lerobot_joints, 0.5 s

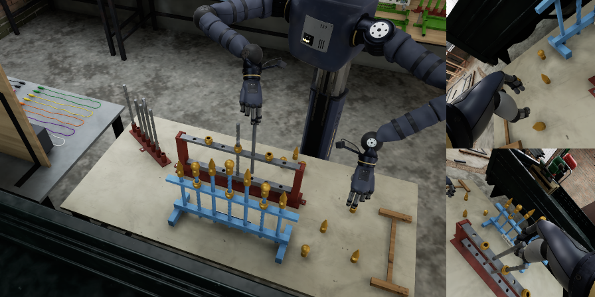R joints 90 25 -91 104 -119 58 -133, 537 45 381, 7 5 -100, 75 66 9, 4, tips 15 38 125, 24 57 126, 6 57 125, -10 43 56, -22 42 51. L joints 54 81 -98 115 16 -50 98, 420 419 143, 0 0 -100, -91 -42 0, 40, tips 15 -19 124, 24 -74 125, 6 -74 125, -10 -40 66, -21 -39 59. Torso joints 850. Base. Camera 1343 652 1252, -51 -48 -71, -68 73 -1
{"right_j1.pos": 90.1, "right_j2.pos": 25.1, "right_j3.pos": -90.7, "right_j4.pos": 104.3, "right_j5.pos": -119.2, "right_j6.pos": 57.7, "right_j7.pos": -133.5, "right_grip.pos": 5, "right_thumb_x.pos": 14.8, "right_thumb_y.pos": 37.8, "right_thumb_z.pos": 124.7, "right_index_x.pos": 24.0, "right_index_y.pos": 57.4, "right_index_z.pos": 125.6, "right_middle_x.pos": 6.1, "right_middle_y.pos": 57.0, "right_middle_z.pos": 125.1, "right_ring_x.pos": -10.1, "right_ring_y.pos": 43.4, "right_ring_z.pos": 55.5, "right_little_x.pos": -21.9, "right_little_y.pos": 41.6, "right_little_z.pos": 50.5, "left_j1.pos": 54.0, "left_j2.pos": 80.8, "left_j3.pos": -97.7, "left_j4.pos": 115.0, "left_j5.pos": 16.0, "left_j6.pos": -49.6, "left_j7.pos": 97.9, "left_grip.pos": 42, "left_thumb_x.pos": 14.8, "left_thumb_y.pos": -19.1, "left_thumb_z.pos": 124.4, "left_index_x.pos": 23.8, "left_index_y.pos": -74.4, "left_index_z.pos": 125.4, "left_middle_x.pos": 6.3, "left_middle_y.pos": -74.3, "left_middle_z.pos": 125.5, "left_ring_x.pos": -9.6, "left_ring_y.pos": -39.8, "left_ring_z.pos": 66.3, "left_little_x.pos": -21.1, "left_little_y.pos": -39.4, "left_little_z.pos": 59.4, "t1.pos": 850.0, "forward.pos": 0.0, "left.pos": 0.0, "turn_left.pos": 0.0}

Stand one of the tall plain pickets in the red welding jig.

{"right_j1.pos": 84.4, "right_j2.pos": 24.9, "right_j3.pos": -93.7, "right_j4.pos": 103.5, "right_j5.pos": -126.9, "right_j6.pos": 54.0, "right_j7.pos": -131.1, "right_grip.pos": 0, "right_thumb_x.pos": 17.6, "right_thumb_y.pos": 52.3, "right_thumb_z.pos": 119.6, "right_index_x.pos": 22.0, "right_index_y.pos": 47.7, "right_index_z.pos": 121.9, "right_middle_x.pos": 5.9, "right_middle_y.pos": 51.2, "right_middle_z.pos": 122.4, "right_ring_x.pos": -10.2, "right_ring_y.pos": 43.7, "right_ring_z.pos": 55.3, "right_little_x.pos": -21.5, "right_little_y.pos": 41.6, "right_little_z.pos": 50.5, "left_j1.pos": 54.0, "left_j2.pos": 80.8, "left_j3.pos": -97.7, "left_j4.pos": 115.0, "left_j5.pos": 15.9, "left_j6.pos": -49.6, "left_j7.pos": 97.9, "left_grip.pos": 42, "left_thumb_x.pos": 14.8, "left_thumb_y.pos": -18.9, "left_thumb_z.pos": 124.4, "left_index_x.pos": 23.7, "left_index_y.pos": -73.8, "left_index_z.pos": 125.4, "left_middle_x.pos": 6.2, "left_middle_y.pos": -73.7, "left_middle_z.pos": 125.4, "left_ring_x.pos": -9.7, "left_ring_y.pos": -39.8, "left_ring_z.pos": 66.4, "left_little_x.pos": -20.9, "left_little_y.pos": -39.5, "left_little_z.pos": 59.4, "t1.pos": 850.1, "forward.pos": 0.0, "left.pos": 0.0, "turn_left.pos": 0.0}
